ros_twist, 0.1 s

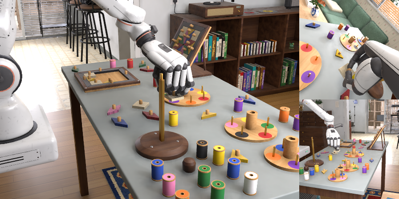R 579 -66 831, 4 -5 -100, 55 -83 7, 0, tips 24 51 154, 26 79 157, 9 64 89, -14 61 79, -31 59 72. Base. Camera 75 -1003 1246, 38 85 -37, 91 -41 -1

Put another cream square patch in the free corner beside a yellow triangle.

twist: {linear: {x: -0.022, y: 0.240, z: 0.003}, angular: {x: 0.07, y: 0.00, z: -0.05}}
gripper: {position: 0.000}
thumb: {thumb_x: 0.000, thumb_y: 0.000, thumb_z: 0.000}
index: {index_x: 0.000, index_y: 0.000, index_z: 0.000}
middle: {middle_x: 0.000, middle_y: 0.000, middle_z: 0.000}
ring: {ring_x: 0.000, ring_y: 0.000, ring_z: 0.000}
little: {little_x: 0.000, little_y: 0.000, little_z: 0.000}
cmd_vel: {linear: {x: 0.000, y: 0.000}, angular: {z: 0.00}}
